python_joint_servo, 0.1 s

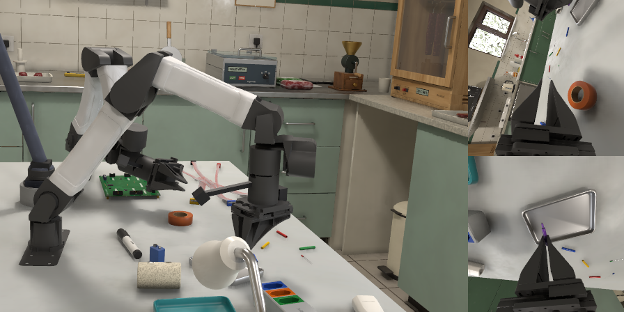R joints -15 35 75 69 90 -46, 435 -431 848, 2 0 -100, -51 86 -1, 5. L joints 63 28 136 -63 118 108, 332 -136 889, 82 -55 -16, -25 -10 -96, 15. Camera 262 -1534 1277, 13 97 -22, 99 -12 6
right.servo_j([-0.258, 0.612, 1.311, 1.200, 1.568, -0.799])
right.gripper.move(0.005)
left.servo_j([1.099, 0.488, 2.371, -1.106, 2.066, 1.883])
left.gripper.move(0.015)

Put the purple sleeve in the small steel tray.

right.servo_j([-0.265, 0.645, 1.335, 1.160, 1.571, -0.869])
right.gripper.move(0.004)
